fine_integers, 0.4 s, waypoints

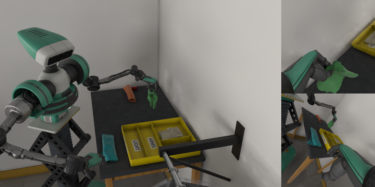R 381 -295 145, 3 26 -97, 14 96 26, 68, tips 15 5 125, 21 88 125, 4 89 126, -13 89 122, -27 89 109. L 455 523 167, 20 6 -98, -93 -31 -21, 1, tips 15 -34 124, 21 -50 125, 3 -50 126, -13 -47 122, -27 -48 110. Base. Camera 923 -1144 1069, -29 84 -47, 95 31 -3
38093,-29480,14490,2230,30907,4123,6830,1462,501,12451,2094,8787,12550,421,8875,12587,-1259,8888,12162,-2735,8891,10929,45548,52338,16714,-24104,17329,-1898,71,1522,-3436,12450,2084,-5037,12531,330,-4977,12582,-1306,-4702,12204,-2728,-4846,10966,0,0,0

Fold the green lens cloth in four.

38107,-29484,14498,2229,30909,4121,6839,1468,494,12448,2091,8805,12549,423,8892,12589,-1256,8824,12161,-2761,9066,10918,45444,52363,16639,-24065,17361,-1853,0,1676,-4921,11977,2005,-4189,12183,388,-4650,12350,-1294,-4657,12186,-2732,-4840,10965,-2,4,2
